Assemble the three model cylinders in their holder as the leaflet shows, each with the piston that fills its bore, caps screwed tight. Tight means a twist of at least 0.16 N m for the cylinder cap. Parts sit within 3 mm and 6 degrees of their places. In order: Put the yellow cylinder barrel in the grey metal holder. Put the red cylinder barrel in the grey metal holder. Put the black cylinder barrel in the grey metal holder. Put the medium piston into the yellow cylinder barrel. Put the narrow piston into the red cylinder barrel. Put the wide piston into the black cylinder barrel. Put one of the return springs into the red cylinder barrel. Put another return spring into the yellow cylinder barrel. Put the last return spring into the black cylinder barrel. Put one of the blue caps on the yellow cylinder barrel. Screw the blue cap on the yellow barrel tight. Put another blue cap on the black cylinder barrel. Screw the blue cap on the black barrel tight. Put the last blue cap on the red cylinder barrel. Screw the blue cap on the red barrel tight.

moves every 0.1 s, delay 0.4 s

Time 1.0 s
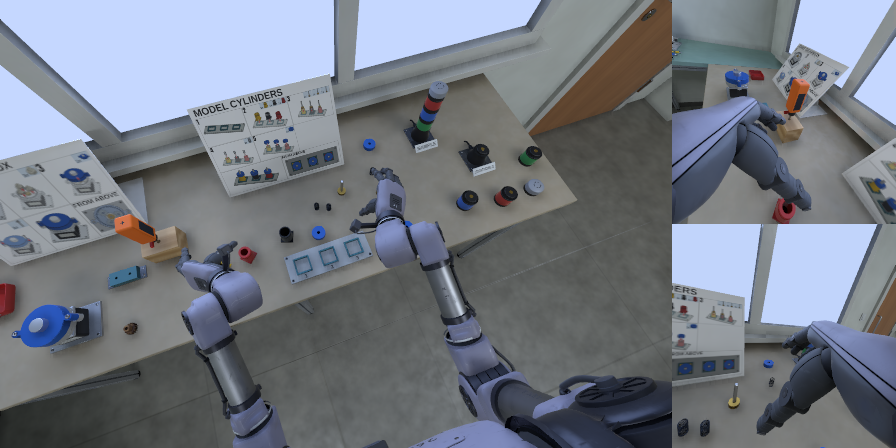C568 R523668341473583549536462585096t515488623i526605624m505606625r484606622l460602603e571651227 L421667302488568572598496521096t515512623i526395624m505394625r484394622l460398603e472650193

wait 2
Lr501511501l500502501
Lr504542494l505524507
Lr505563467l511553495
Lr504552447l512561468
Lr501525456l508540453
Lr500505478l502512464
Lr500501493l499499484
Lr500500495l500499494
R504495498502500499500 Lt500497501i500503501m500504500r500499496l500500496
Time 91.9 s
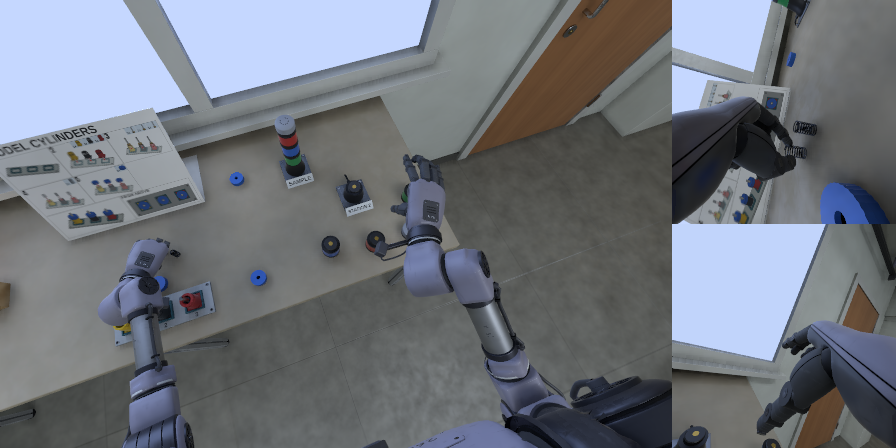C568 R536641334487568572523432569096t515488623i526605624m505606625r484606622l460602603e588648221 L369701312453579539463522410003t515467624i522440625m505457572r489460563l473462557e425646209

L499475495500499500500t503495499i500505498m500500497l500499498
L495468480500494500500t503497500i500504499
L493468465500489500500t502496499m500499499r500499500l500499499
L492472453500486500500t501494498i500506498
L490476449500484501500t500492498i499507498m500499499r500499499l500499499
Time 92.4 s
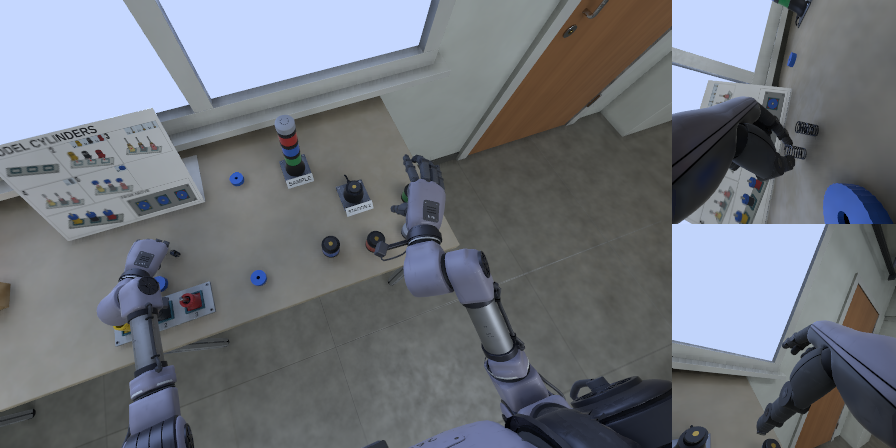C568 R536641334487568572523432569096t515488623i526605624m505606625r484606622l460602603e588648221 L369699312453579539463522410003t514466624i522440625m505456568r489460559l473462554e425646208

L489479448499484501500t500492498i499509497m500500498
L490479448499484501500t501490498i499509497m500500498r500499498l500499499
L490480449500484501500t502490497i499510496l500499499
L490482449500484501500m500499499
L491490457500486501500t502489497i499511496
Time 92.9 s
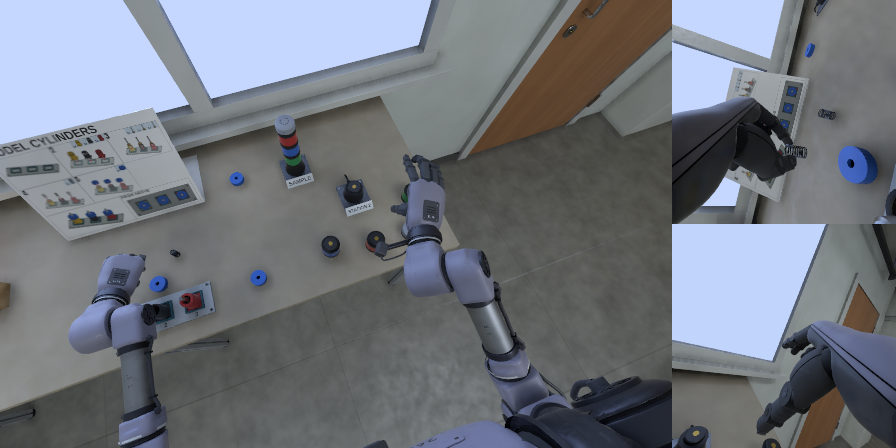C568 R536641334487568572523432569096t515488623i526605624m505606625r484606622l460602603e588648221 L365684294447580529480522404004t515467624i522440625m505456565r488458558l473461553e424646187

L493497464500488500500
L496506479500493500500
L498511492
L500510500
L500504501
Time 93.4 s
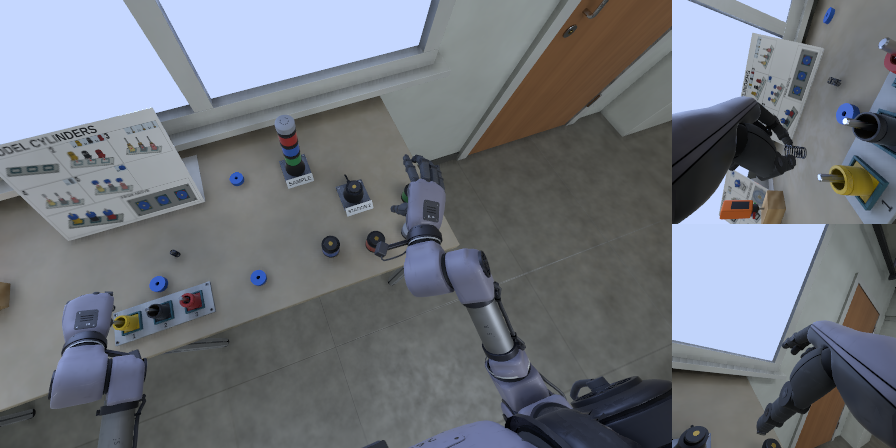C568 R536641334487568572523432569096t515488623i526605624m505606625r484606622l460602603e588648221 L360675268440579513507521402004t515466624i522440625m505455563r488457556l472460551e417637162

hold
hold
hold
hold
hold
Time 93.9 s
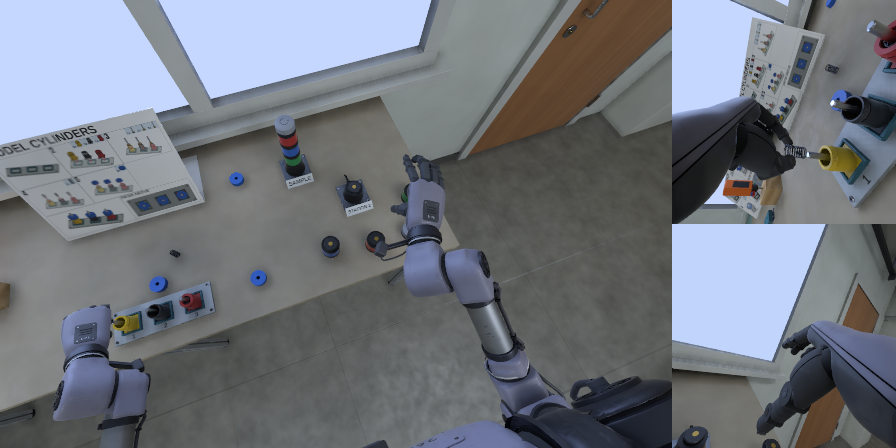C568 R536641334487568572523432569096t515488623i526605624m505606625r484606622l460602603e588648221 L359678262440579510513521403004t515466624i522440625m505455563r488457556l472460551e418635159

L500501499499500500500
L500502499
L500503500499500500500
L500504500
L500505500
L500507500
L500511500
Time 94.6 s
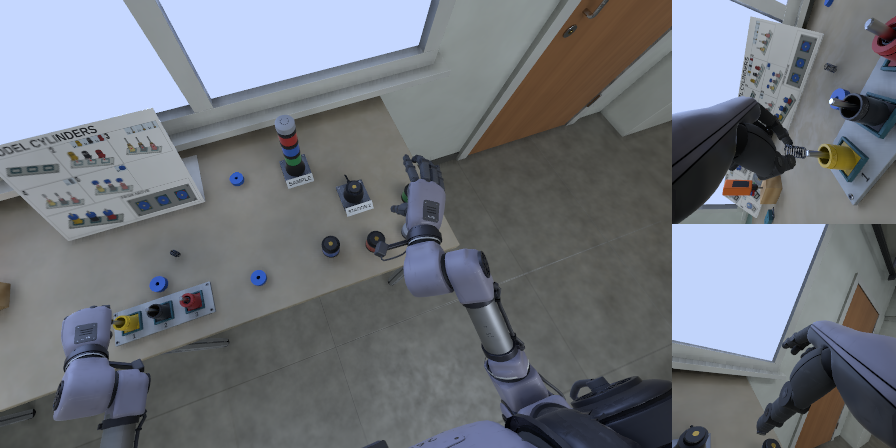C568 R536641334487568572523432569096t515488623i526605624m505606625r484606622l460602603e588648221 L359679262440579509512520403004t515466624i522440625m505455563r488457556l472460551e418635159

L500516500
L501519500
L501519500
L500515500
L499510500
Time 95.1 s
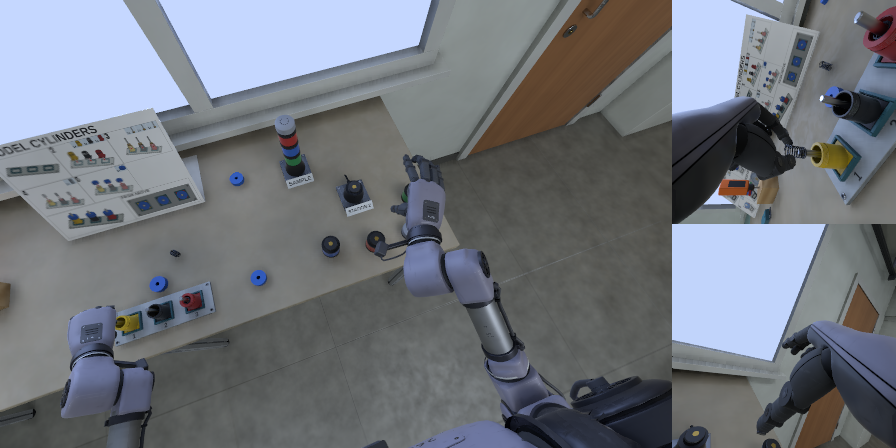C568 R536641334487568572523432569096t515488623i526605624m505606625r484606622l460602603e588648221 L359683262440579508513520403004t515466624i522440625m505455563r488457556l472460551e420637160

L500505500
hold
hold
hold
Lt502492498i499508498
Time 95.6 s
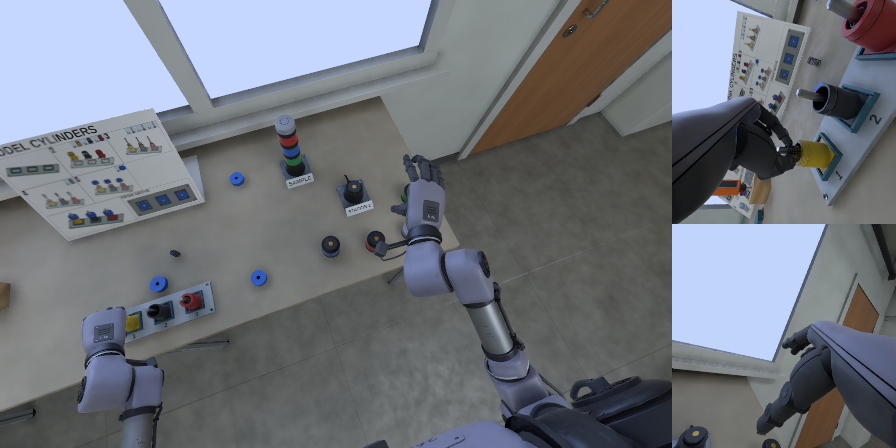C568 R536641334487568572523432569096t515488623i526605624m505606625r484606622l460602603e588648221 L359690262440579508513520403004t515466624i522440625m505455563r488457556l472460551e424640163

L500499500t501497499i500503499
Lt500501500i500500499
L499498500i500499500
Lt500501500i500499500
L500496500t500501500i500499500
L501485500t500503500i500498500
L501474503t500507500i500494500m500501503r500501503l500501502
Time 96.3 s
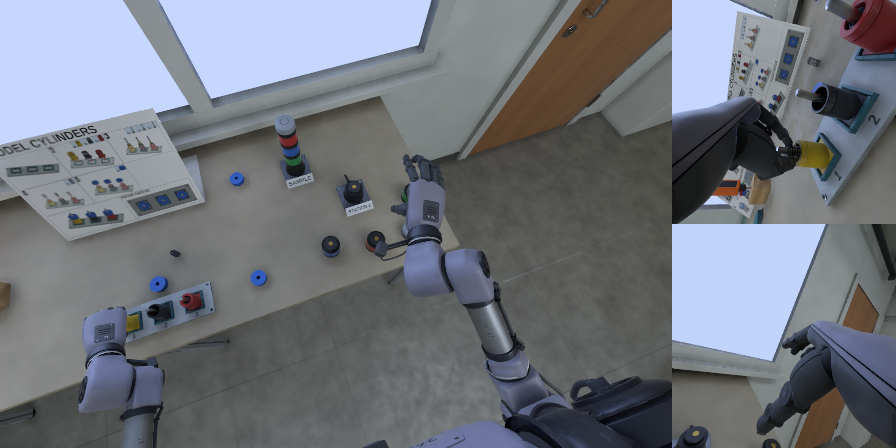C568 R536641334487568572523432569096t515488623i526605624m505606625r484606622l460602603e588648221 L359690262440579508513520403005t515467624i522439625m505455563r488457556l472460551e424641163

L507472518500502500500t500510500i501490500m500502507r500502506l500501504
L514480535500504499500t501509500m500502507r500503507l500501504
L520493549501506499500m500501507r500502506l500501505
L521506552501506499500m500500505r500501504
L521512552500506499500t500501500l500501503
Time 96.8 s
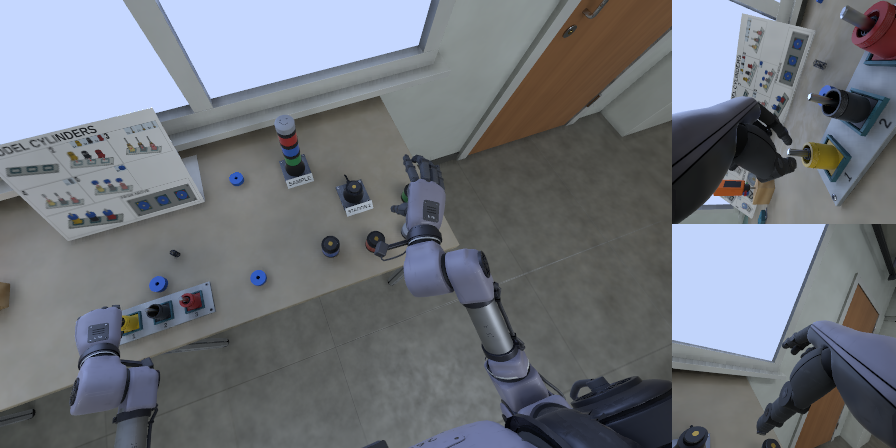C568 R536641334487568572523432569096t515488623i526605624m505606625r484606622l460602603e588648221 L359684263440579508512520403010t514471624i522436625m505455563r488457557l472460552e422639162

L522513553501507499500l500501502
L522514554501507499500r500500501
L521515550501506499500
L518517544501506499500
L513519534500505499500
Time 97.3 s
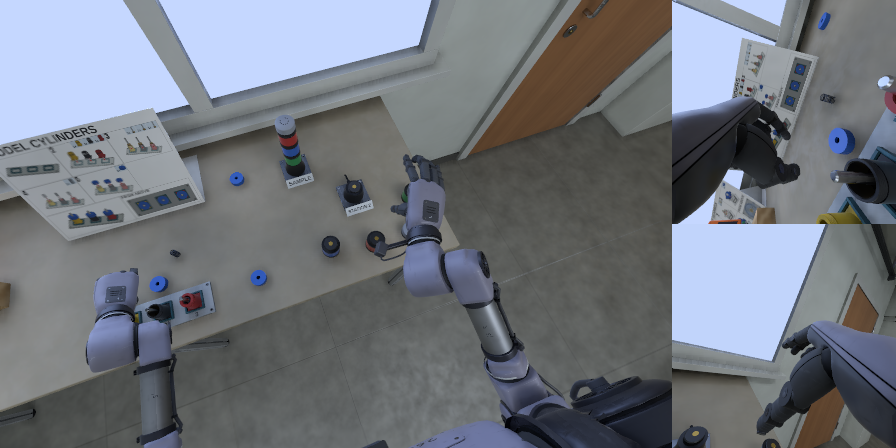C568 R536641334487568572523432569096t515488623i526605624m505606625r484606622l460602603e588648221 L368682286442580514504520402022t515479624i523428625m505457573r489460565l473461558e433649184

L507518518
L503516506
L501510499
hold
L500500500501500500500
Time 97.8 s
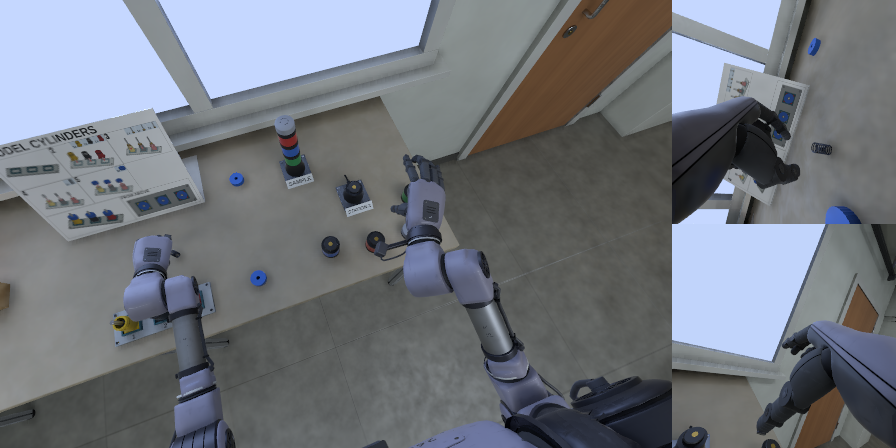C568 R536641334487568572523432569096t515488623i526605624m505606625r484606622l460602603e588648221 L378691310445581521493521403023t515480624i523428625m505457574r489460566l473462559e442651207

hold
hold
hold
hold
L500508500t500496500i500502500
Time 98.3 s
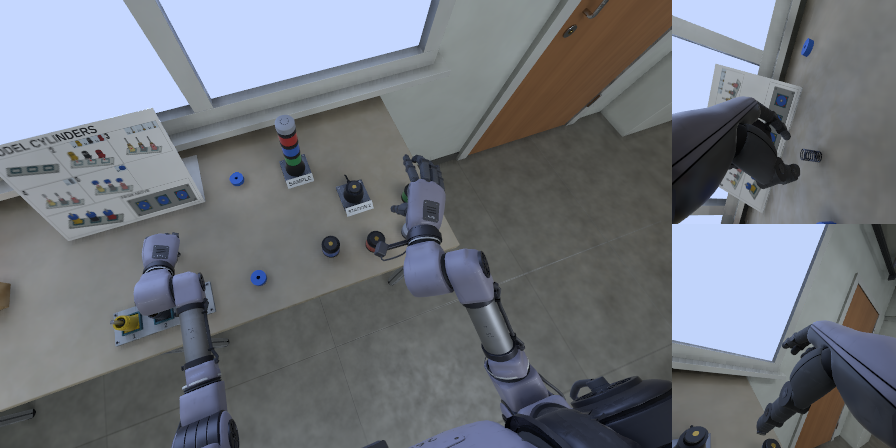C568 R536641334487568572523432569096t515488623i526605624m505606625r484606622l460602603e588648221 L379695312445581522493522403023t515480624i523428625m505457574r489460566l473462559e443651209

L500516500t500495500i500504500
L500517500t500495500
L500512500t500496500i500504500
L500506500t500496500i500503500
Lt500496500i500504500
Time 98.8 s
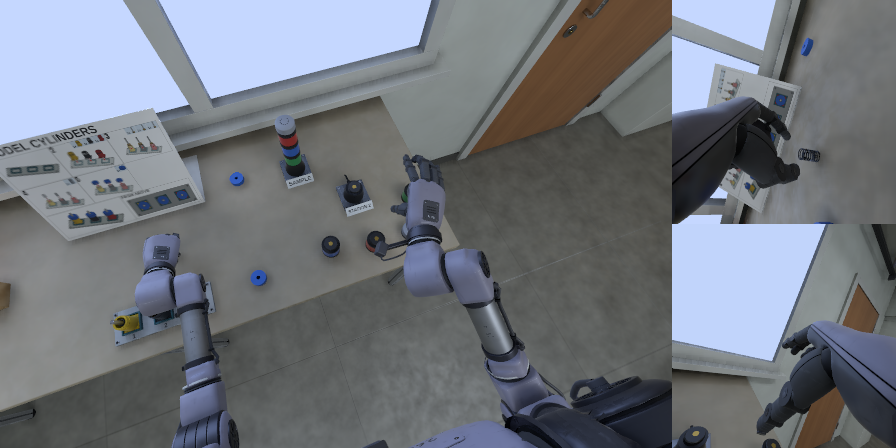C568 R536641334487568572523432569096t515488623i526605624m505606625r484606622l460602603e588648221 L379697312445581522493522403021t515478624i523428625m505457574r489460566l473462559e443651209

L500500500t500496500i500503500
Lt500496500i500504500
Lt500496500i500504500
Lt500496500i500504500
Lt500496500i500504500
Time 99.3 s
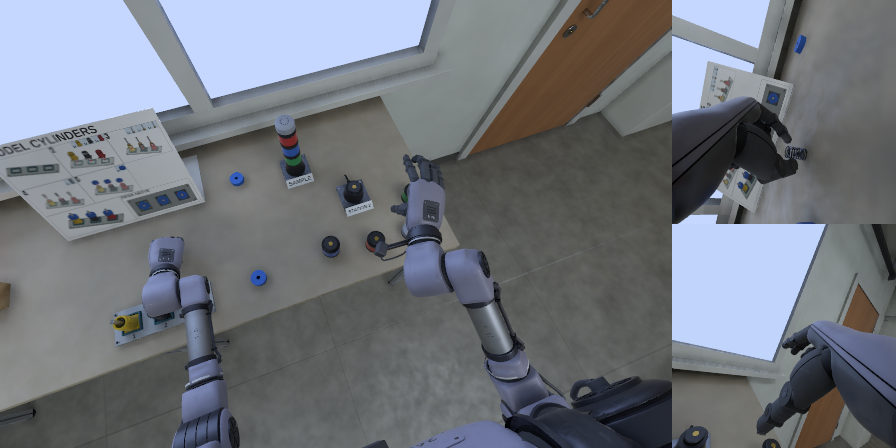C568 R536641334487568572523432569096t515488623i526605624m505606625r484606622l460602603e588648221 L379701312445581522493522403011t515472624i522434625m505457574r489460566l473462559e443651211

Lt500499500i500499500
Lt500496499i500504499r500500499
Lt501491497i500508497m500500497r500500497l500500498
Lt501489496i499511496
Lm500500497r500500497l500500497
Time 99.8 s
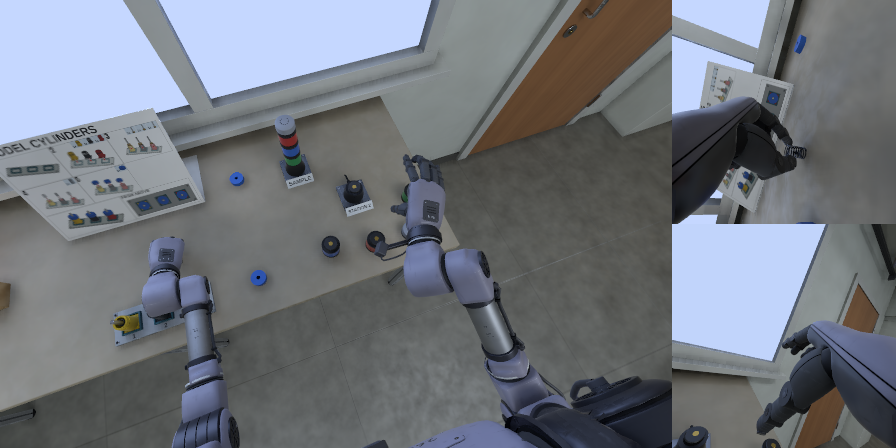C568 R536641334487568572523432569096t515488623i526605624m505606625r484606622l460602603e588648221 L379701312445581522493522403005t515467625i522438626m505457574r489460566l473462559e443651211

Lt502490497i499510497m500500497r500500497
Lm500500497l500500498
L500498500m500500497r500500497l500500498
L500488500m500500497r500499497l500500498
L500478497
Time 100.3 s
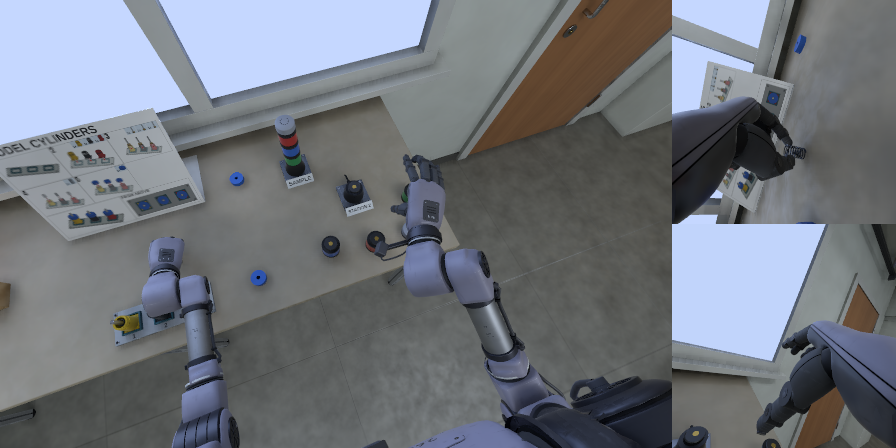C568 R536641334487568572523432569096t515488623i526605624m505606625r484606622l460602603e588648221 L379701312445581522493522403002t514466624i522440625m505457571r489460563l473462557e443651211

L500470485t503489497m500500497r500499498l500499498
L500468470499500500500
L499469459m500499497r500499498l500499498
L499474456
L499477454
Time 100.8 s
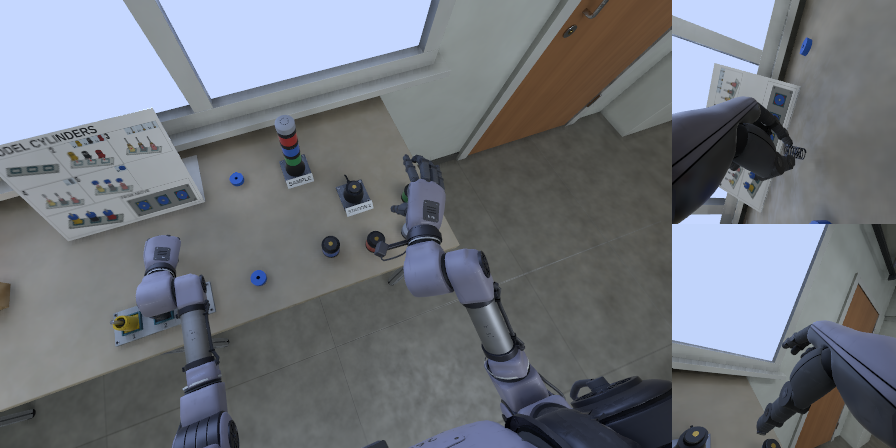C568 R536641334487568572523432569096t515488623i526605624m505606625r484606622l460602603e588648221 L379695311445581522493522403003t514466624i522440625m505457566r488459558l473462554e443651209

L500479452499500500500i499510496m500499499r500499499l500499499
L499480452
L499482454
L499491463
L500500472500500501500
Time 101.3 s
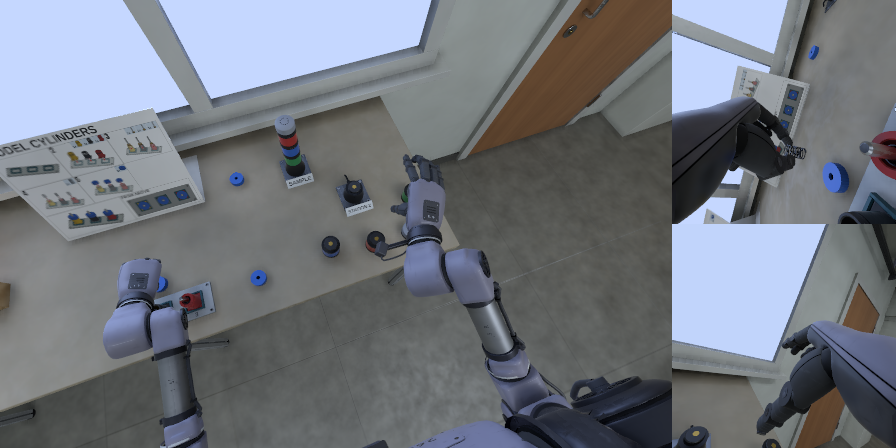C568 R536641334487568572523432569096t515488623i526605624m505606625r484606622l460602603e588648221 L379681289445581522493521403003t514466624i522440625m505456563r488458556l473461552e439651187

L500507485
L500510494
L500507500
hold
L500501500499500500500
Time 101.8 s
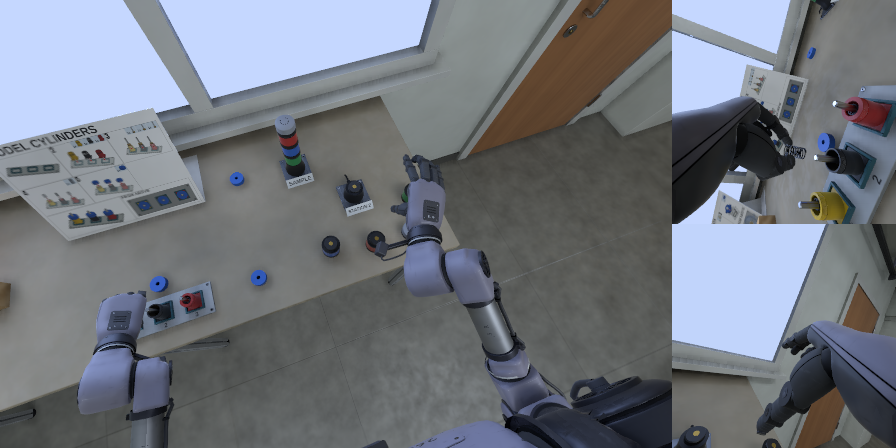C568 R536641334487568572523432569096t515488623i526605624m505606625r484606622l460602603e588648221 L379676270444580521492521402003t514466624i522440625m505455562r488457556l472460551e430642162

Lt504489497i499510497
hold
hold
hold
hold
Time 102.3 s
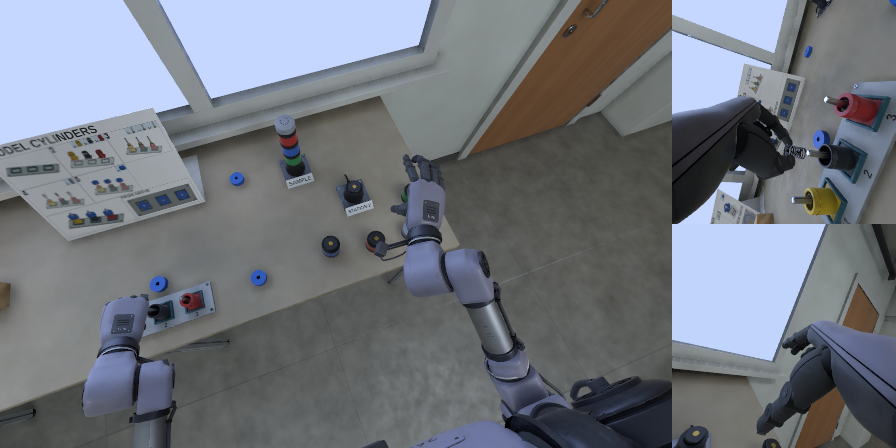C568 R536641334487568572523432569096t515488623i526605624m505606625r484606622l460602603e588648221 L379678270444580521492520402003t514466624i522440625m505455562r488457556l472460551e431642161

L500501500500500499500
L500503500
L500504500
L501505500
L500507500
L500511500
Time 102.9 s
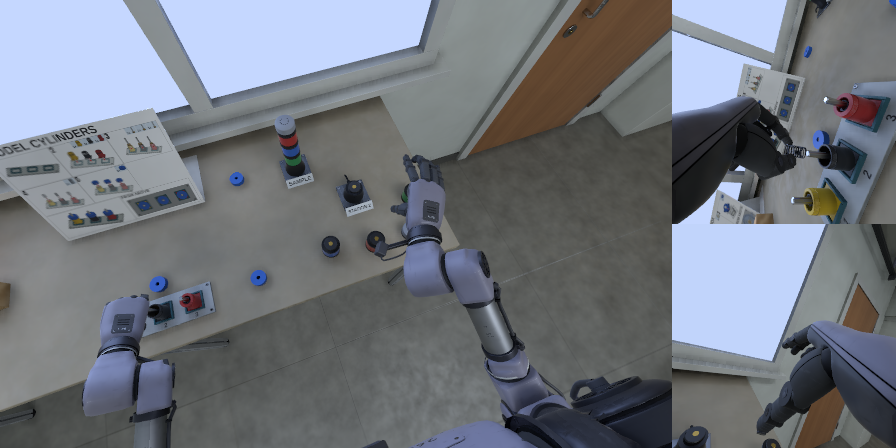C568 R536641334487568572523432569096t515488623i526605624m505606625r484606622l460602603e588648221 L379678270445581521492520402004t515466624i522440625m505455562r488457556l472460551e431642161

L500516500
L500519500
L500519500
L500515500
L500510500
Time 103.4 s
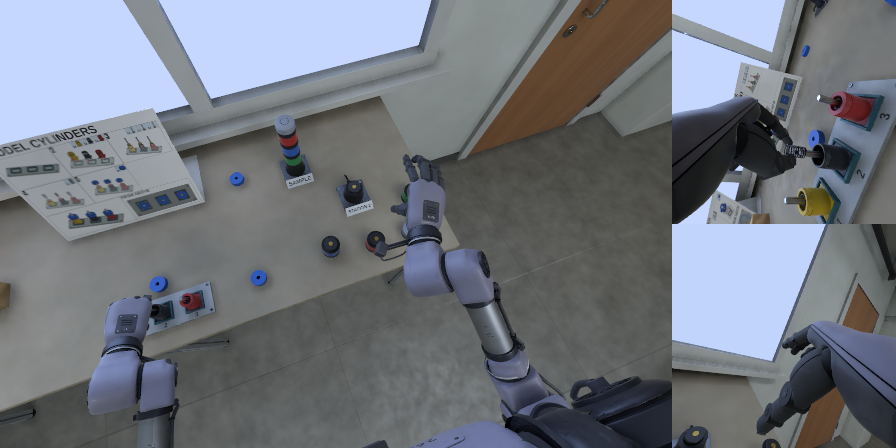C568 R536641334487568572523432569096t515488623i526605624m505606625r484606622l460602603e588648221 L379682270445581521493520402004t515466624i522440625m505455562r488457556l472460551e432643162

L500505500
L500502500
hold
hold
Lt501492498i499508498
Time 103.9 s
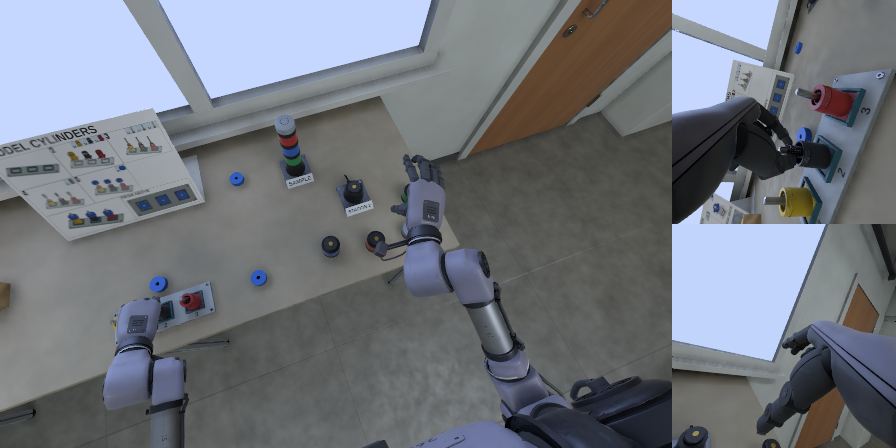C568 R536641334487568572523432569096t515488623i526605624m505606625r484606622l460602603e588648221 L379690270445581521493520402004t516466624i522440625m505455562r488457556l472460551e436645164

L500499500t501497499i500503499
L500498500t500501500i500499500
hold
L500499500t500501500i500499500
L500497500i500499500
L500490500t500503500i500497500
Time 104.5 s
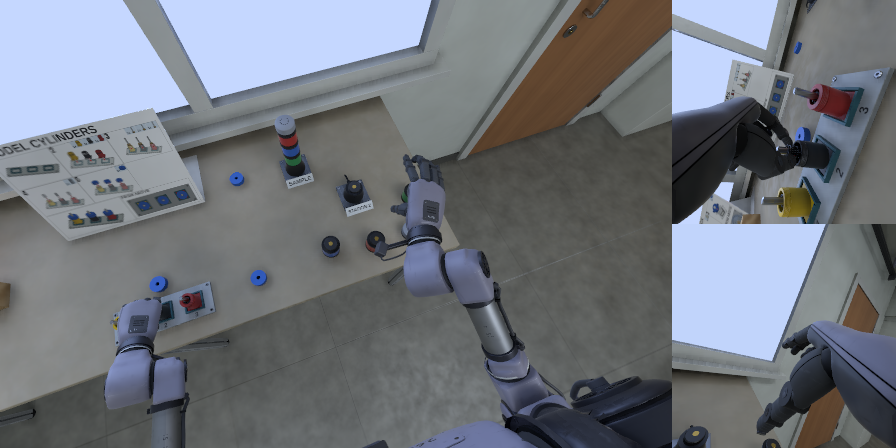C568 R536641334487568572523432569096t515488623i526605624m505606625r484606622l460602603e588648221 L379690270445581521493520402004t515466624i522439625m505455562r488457556l472460551e436645164

L500483500t500508500i500494500m500501503r500501503l500501502
L500479500t500511500i501490500m500502507r500502506l500501504
L500478500i501492500m500501508r500502508l500501504
L500483500m500501507l500501505
L500489500t500502500i500499500m500500505r500501504l500501504
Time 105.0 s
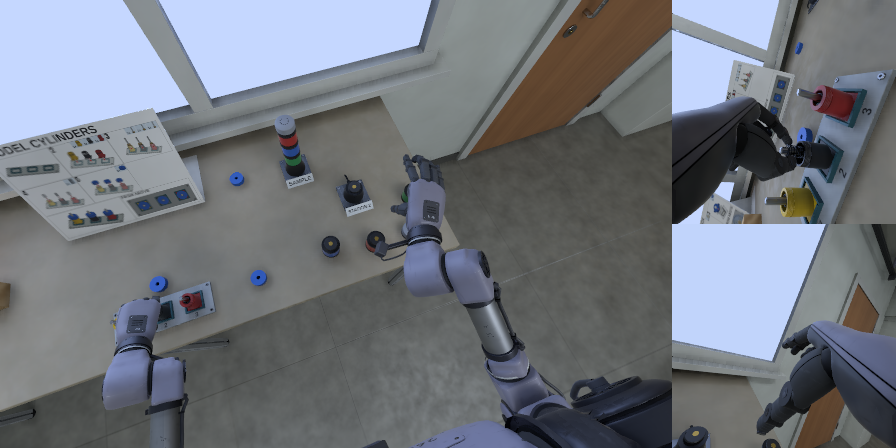C568 R536641334487568572523432569096t515488623i526605624m505606625r484606622l460602603e588648221 L379688270445581521493520402007t515468624i522437625m505455562r488457556l472460551e435644163

L500495500r500500503l500501504
Lm500500502
hold
hold
Lt500501500i500498500m500500501
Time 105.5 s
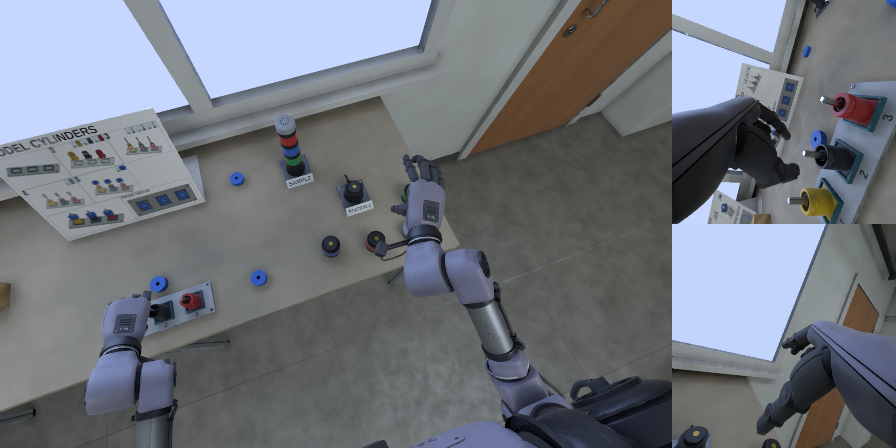C568 R536641334487568572523432569096t515488623i526605624m505606625r484606622l460602603e588648221 L379679270445581521493520402022t515479624i523427625m505457572r489460564l473462557e431642161

Lt500508501i501490502m500499512
Lt500519501i502482502m500485535
Lt500528499i503473499m500463547
Lt500525498i502476497m500442538
Lm500456519
Lt500507498m500472502
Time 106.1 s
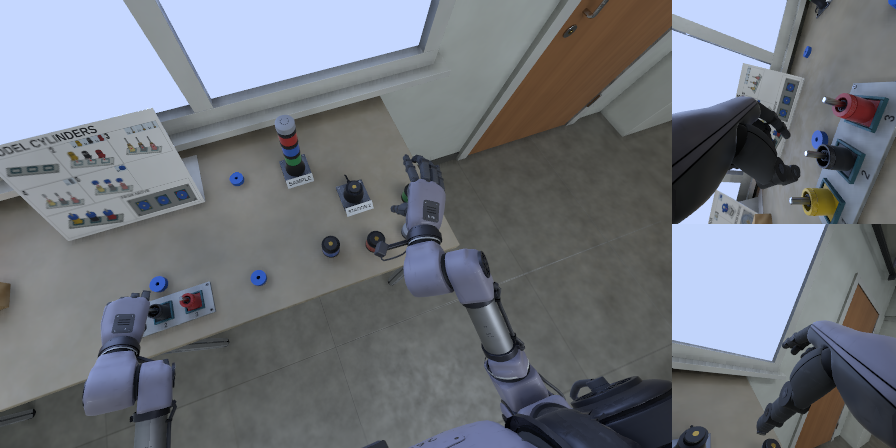C568 R536641334487568572523432569096t515488623i526605624m505606625r484606622l460602603e588648221 L379679270445581521493520402029t515483625i523422627m505457581r489460566l473462559e431642161

Lm500488499
hold
hold
hold
hold
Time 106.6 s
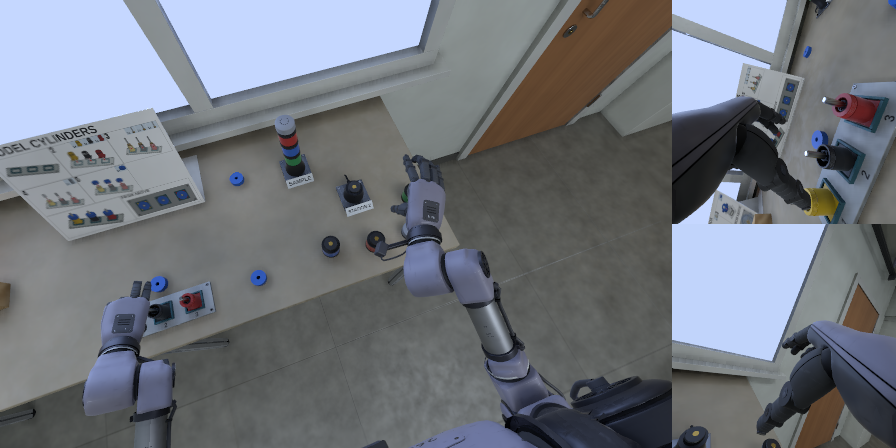C568 R536641334487568572523432569096t515488623i526605624m505606625r484606622l460602603e588648221 L379679270445581521493520402096t515511623i526394624m505399626r489460566l473462559e431642161

L500499501500499500500t500498501i500501500
L499493503501495498500t500490502i500504501m500504500
L498488506502490495500t500487502i499507501m500507500
L495489510503482492500t500485501i499509501m500510500
L494494513504475489500t500489500i499510500m500511500
L494496515505472488500t500497500i499510500m500511500
L494497515505472488500t500497500i500504500m500505500
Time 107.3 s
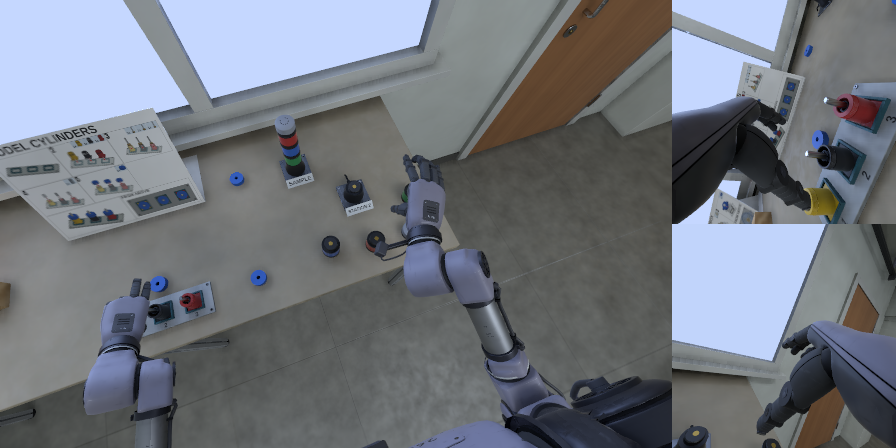C568 R536641334487568572523432569096t515488623i526605624m505606625r484606622l460602603e588648221 L379678270445581520496521402096t515510624i526396625m505395625r489460566l473462559e431643162

L493498515505471488500i500504500m500505500
L493499515505471488500t500497500i500501500m500501500
L493500515504471488500t500494500i500503500m500502500r500500499l500500499
L493500514504471488500t500499500m500502500r500501500l500500501
L493502514505471488500l500499500
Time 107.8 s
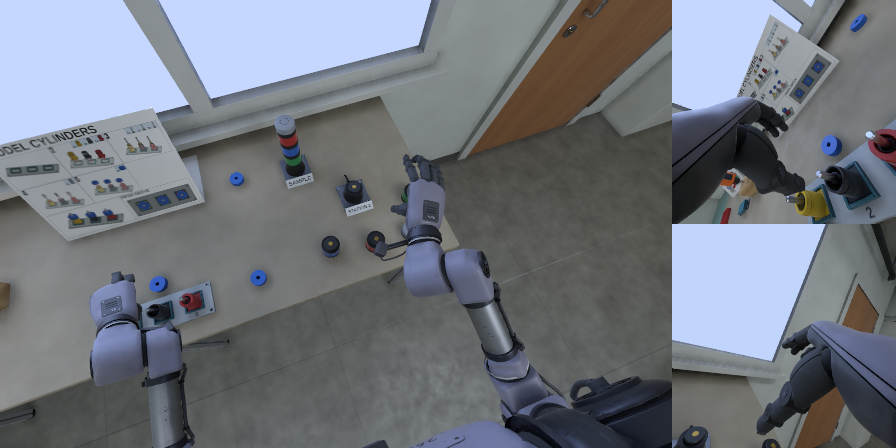C568 R536641334487568572523432569096t515488623i526605624m505606625r484606622l460602603e588648221 L376675276457590506539525411070t515495625i524410625m505410625r489460566l473462559e438649178

L492504514505471488500i500502500r500500501l500500501
L492508514504472488500
L492512513504472488500
L494525511504475490500
L495538509503480492500l500500499
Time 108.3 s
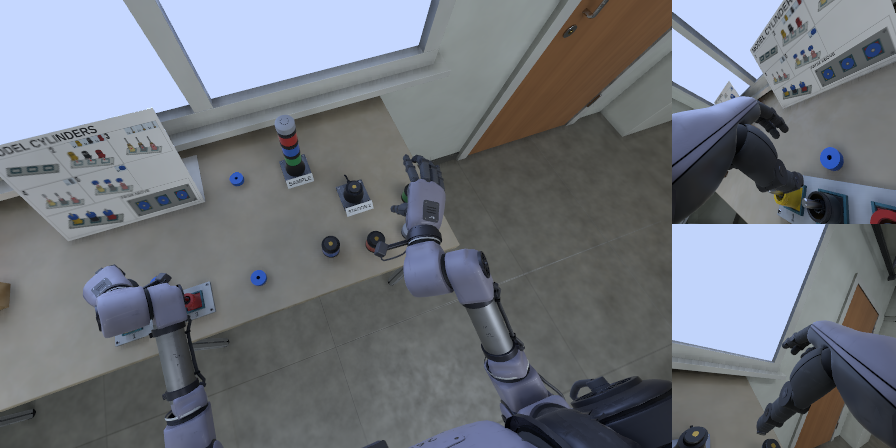C568 R536641334487568572523432569096t515488623i526605624m505606625r484606622l460602603e588648221 L373675283478597497582517446064t515491625i524412626m505413625r489460566l473462560e440651200

L498543505502489495500
L499540502501496498500
L500531499
L501519499
L500509500
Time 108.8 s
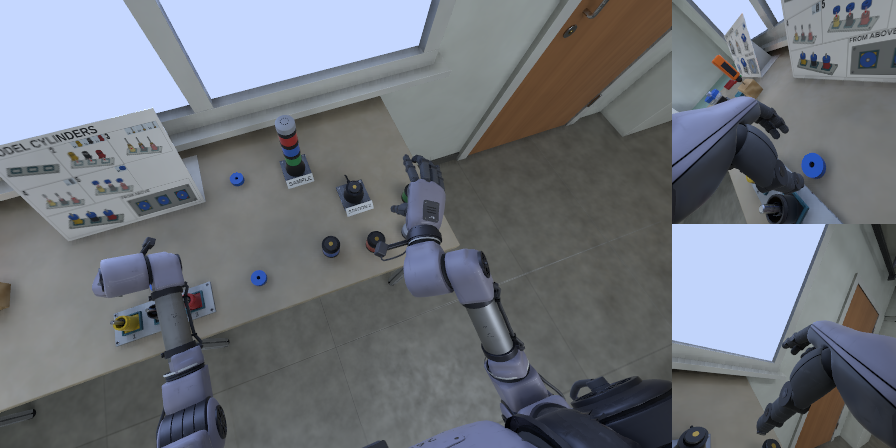C568 R536641334487568572523432569096t515488623i526605624m505606625r484606622l460602603e588648221 L370686289498600499599502489064t515492625i524414625m505413625r489460567l473462560e437648216

hold
hold
hold
hold
hold
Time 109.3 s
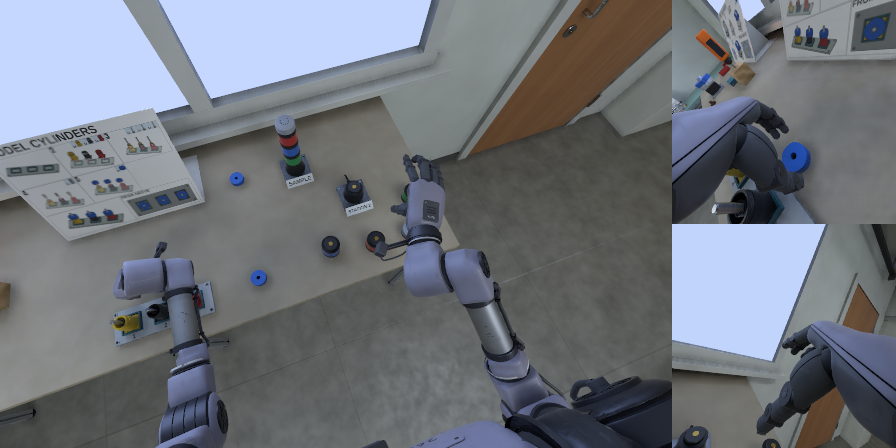C568 R536641334487568572523432569096t515488623i526605624m505606625r484606622l460602603e588648221 L370699289500600500600500493064t515492625i524414625m505413625r489460567l473462559e438648217

hold
L501507500t500498500i500503500m500503500
L501514500t500496500i500505500m500505500
L501516500m500505500
L500511501t500496500i500505500m500505500
L500506500t500497500i500505500m500505500
Lt500496500i500505500m500505500
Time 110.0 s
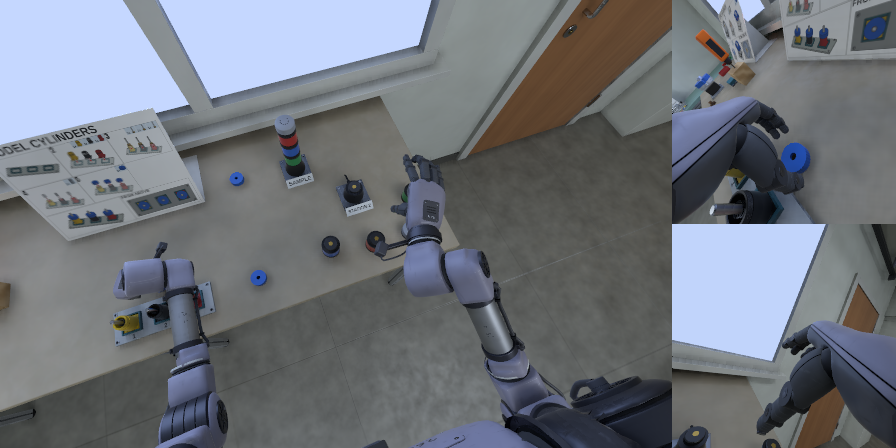C568 R536641334487568572523432569096t515488623i526605624m505606625r484606622l460602603e588648221 L370700289500600500600500493063t515492625i524414625m505414625r489460567l473462559e438648217

Li500505500m500505500
Lt500496500i500505500m500505500
Lt500496500i499505500m500505500
Lt500496500i499505500m500505500
Lt500495500i499505500m500505500
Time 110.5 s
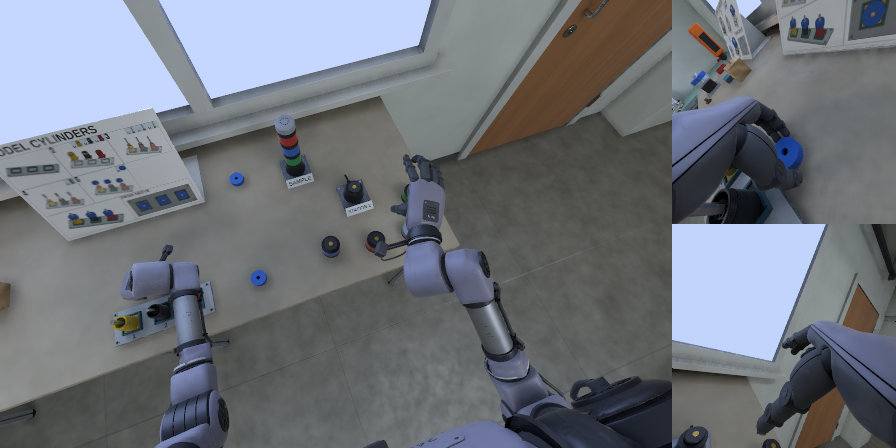C568 R536641334487568572523432569096t515488623i526605624m505606625r484606622l460602603e588648221 L371705289500600500600500493050t515487625i523422625m505422625r489460567l473462559e438648218

Lt500498500i500501500m500501500
Lt501491499i500503499m500503499r500500498l500500499
Lt501484496i500507498m500506497r500500497l500500497
Lt501480496i499509498m500509497
Lt501481496r500500497
Lt501481496i499511498m500510497r500500497l500500498
Ll500500498
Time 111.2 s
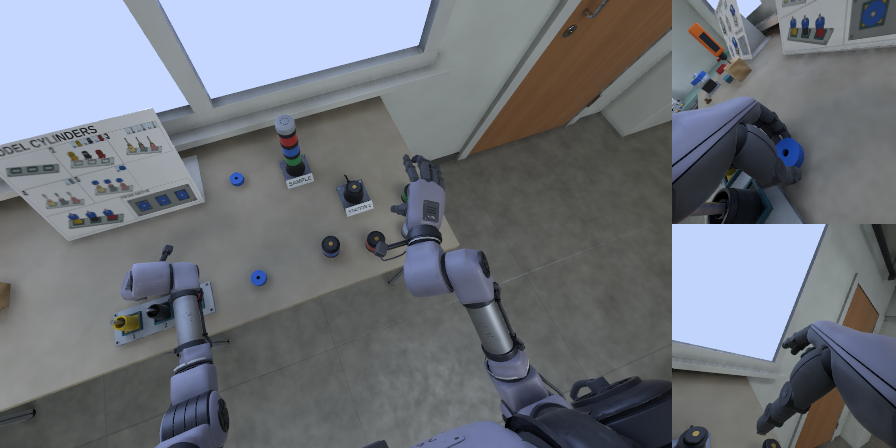C568 R536641334487568572523432569096t515488623i526605624m505606625r484606622l460602603e588648221 L371705289500600500600500493040t515483625i523428626m505428626r489460566l473462559e438648218

L500498500r500500497l500500498
L500487500t502480496l500499498
L499474499500499500500
L496461494500495500500r500499497l500499498
L493455486500490500500
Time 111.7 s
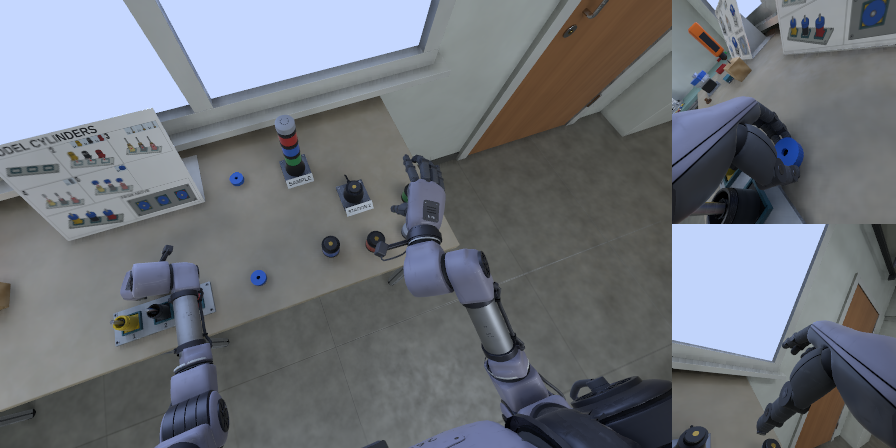C568 R536641334487568572523432569096t515488623i526605624m505606625r484606622l460602603e588648221 L371705289500600500600500493037t514481624i523429625m505428625r489460561l473462555e438648218

L488459473500482500500
L483468463499476499500r500499499l500499499
L480476457499472499500
L480481457499471500500
L483490462499475500500r500499499l500499499
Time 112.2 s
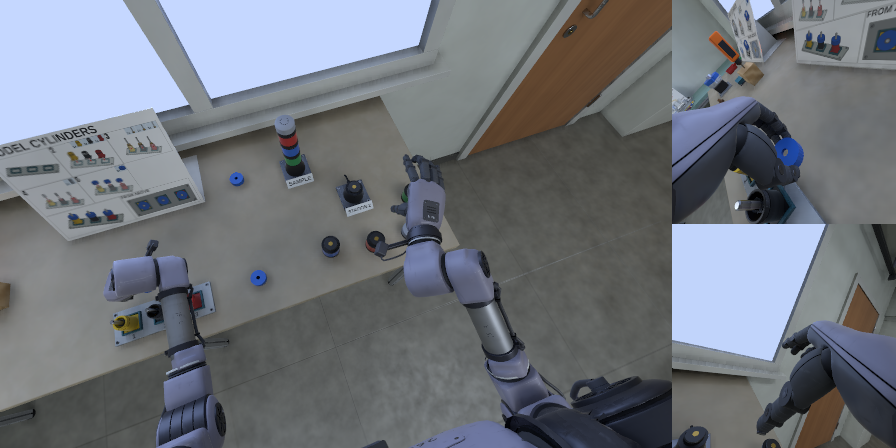C568 R536641334487568572523432569096t515488623i526605624m505606625r484606622l460602603e588648221 L369691287500600501600500500037t514481624i523430626m505428625r488459557l473461552e436648216

L486499470499480500500
L492507483499488500500
L497511494
L501509499
hold
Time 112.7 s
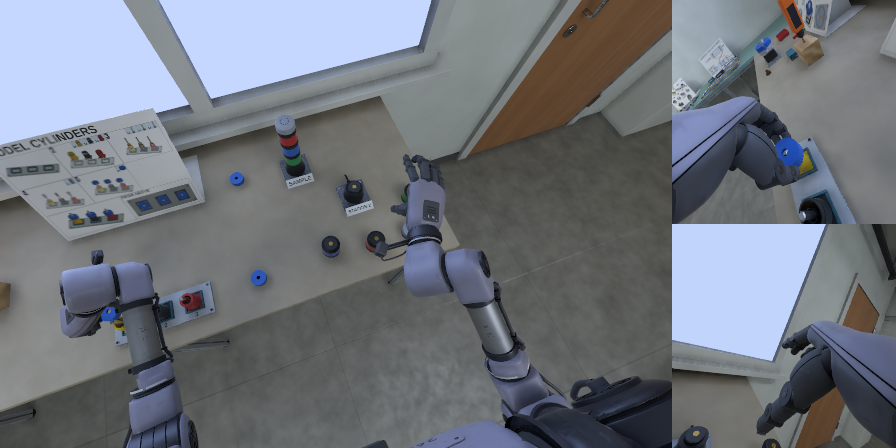C568 R536641334487568572523432569096t515488623i526605624m505606625r484606622l460602603e588648221 L360679267500600501590500544037t514481624i523430626m505428625r488458556l472460551e426646209

hold
hold
hold
hold
hold
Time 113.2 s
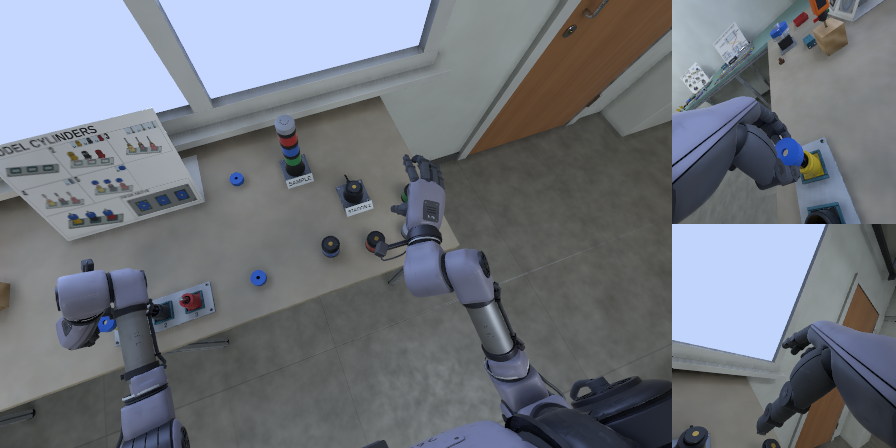C568 R536641334487568572523432569096t515488623i526605624m505606625r484606622l460602603e588648221 L358682262500600500585500553037t514481624i523430626m505428625r488457556l472460551e424646207

L499501500
L499503501
L499506501
L500508500
L500509499t503480496
L500508500
L500508500501500500500
L500508500
L500510499
